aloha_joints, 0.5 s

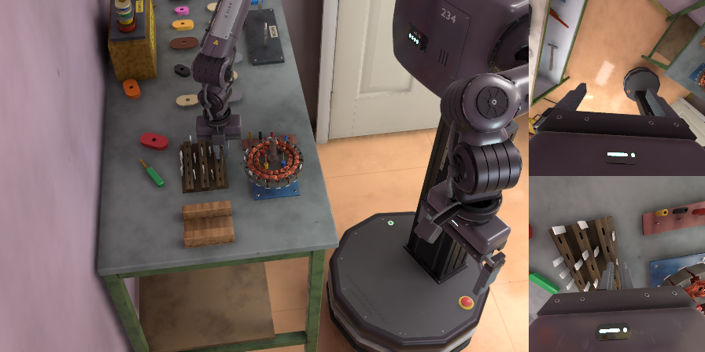R joints 85 49 -122 84 -54 0 67, 479 -317 43, 0 0 -100, -86 51 0, 10. L joints -17 140 18 91 -81 47 111, 460 407 468, 0 0 -100, 0 -100 0, 110. Torso joints 827. Base. Camera 952 705 1269, -33 -56 -76, -85 53 -3
[-0.291, 2.440, 0.307, 1.596, -1.413, 0.818, 1.937, 1.00, 1.476, 0.853, -2.128, 1.474, -0.934, -0.006, 1.173, 0.09, 0.827, 0.000, 0.000, 0.000]

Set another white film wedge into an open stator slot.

[-0.291, 2.440, 0.307, 1.596, -1.413, 0.818, 1.938, 1.00, 1.482, 0.858, -2.125, 1.481, -0.942, -0.006, 1.174, 0.00, 0.827, 0.000, 0.000, 0.000]
